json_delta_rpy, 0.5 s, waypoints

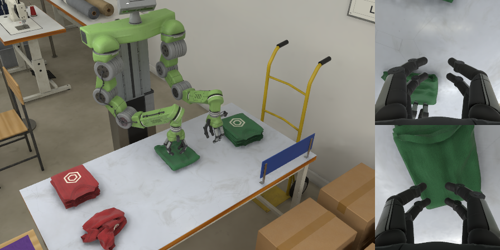R 377 -6 77, -6 1 -100, 34 94 -1, 36, tips 19 -29 146, 18 23 146, -18 23 145, -18 -23 146. L 448 200 117, 0 0 -100, 100 0 0, 40, tips 18 28 147, 18 -28 147, -18 -28 146, -18 28 146. Base. Camera 1675 -876 1322, -66 49 -57, 59 80 -1

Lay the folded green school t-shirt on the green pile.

{"right": {"position": {"x": 21.4, "y": -15.1, "z": 1.9}, "rotation": {"roll": 2.3, "pitch": 1.0, "yaw": 32.1}, "grip": 0.32, "thumb": {"thumb_x": 0.0, "thumb_y": 0.1, "thumb_z": -0.3}, "index": {"index_x": 0.0, "index_y": 5.6, "index_z": 1.2}, "middle": {"middle_x": 0.0, "middle_y": 5.1, "middle_z": 1.2}, "ring": {"ring_x": 0.0, "ring_y": -5.2, "ring_z": 1.2}}, "left": {"position": {"x": -0.4, "y": -33.0, "z": -13.6}, "rotation": {"roll": 0.2, "pitch": 3.1, "yaw": 0.0}, "index": {"index_x": 0.0, "index_y": -0.5, "index_z": -0.7}, "middle": {"middle_x": 0.0, "middle_y": -0.3, "middle_z": 0.1}, "ring": {"ring_x": 0.0, "ring_y": 0.3, "ring_z": 0.1}}, "base": {"forward": 0.1, "left": 0.0, "turn_left": 0.0}}
